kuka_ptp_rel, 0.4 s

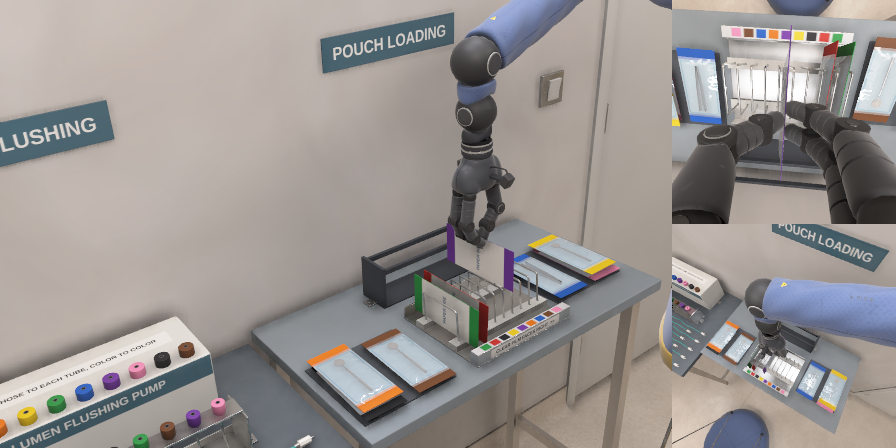R joints 105 40 -118 125 -72 0 99, 597 -211 203, -2 -5 -100, 30 95 -6, 0, tips 0 -10 176, 15 10 178, -15 10 178. Torso joints 860. Base. Camera 22 936 859, 57 -69 -44, -79 -61 -6

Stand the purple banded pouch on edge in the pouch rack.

PTP_REL {A1 -2.80, A2 -1.93, A3 -2.75, A4 -1.51, A5 1.61, A6 -3.23, A7 0.17}
SET_base({forward 0.0, left -0.1, turn_left -0.04})
